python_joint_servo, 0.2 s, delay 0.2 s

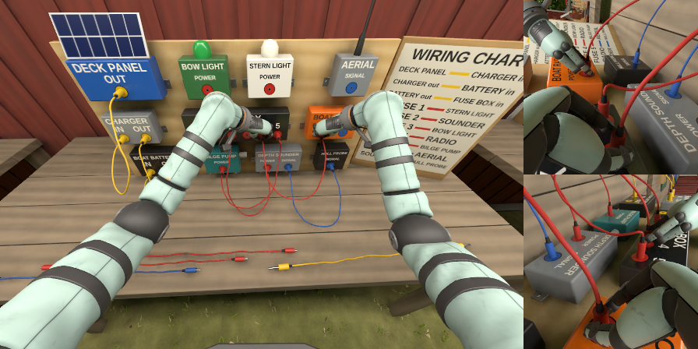R joints 61 24 3 75 81 -98 -58, 687 -191 223, 69 -6 -72, 1 100 -7, 6, tips 17 25 105, 14 49 106, 6 38 53. L joints 70 13 -16 69 71 -81 -41, 677 -4 222, 62 -3 -79, -4 100 -7, 4, tips 16 -28 104, 14 -52 105, 6 -38 53. Torso joints 233. Base. Head 0 36. Camera 153 -1 561, 72 0 -70, 0 -100 0
right.servo_j([1.067, 0.418, 0.049, 1.303, 1.409, -1.715, -1.020])
right.gripper.move(0.006)
right.move_thumb(0.017, 0.025, 0.105)
right.move_index(0.014, 0.049, 0.106)
right.move_middle(0.006, 0.038, 0.053)
left.servo_j([1.221, 0.231, -0.281, 1.199, 1.243, -1.407, -0.713])
left.gripper.move(0.004)
left.move_thumb(0.016, -0.028, 0.104)
left.move_index(0.014, -0.052, 0.105)
left.move_middle(0.006, -0.038, 0.053)
torso.move(0.233)
base.move(0.000, 0.000, 0.000)
head.move(-0.002, 0.631)

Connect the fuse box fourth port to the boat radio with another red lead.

right.servo_j([1.022, 0.426, 0.074, 1.389, 1.467, -1.729, -0.957])
right.gripper.move(0.015)
right.move_thumb(0.014, 0.020, 0.105)
right.move_index(0.013, 0.056, 0.106)
right.move_middle(0.006, 0.038, 0.056)
left.servo_j([1.235, 0.242, -0.317, 1.265, 1.235, -1.507, -0.616])
left.gripper.move(0.009)
left.move_thumb(0.016, -0.024, 0.104)
left.move_index(0.014, -0.054, 0.105)
head.move(-0.005, 0.628)
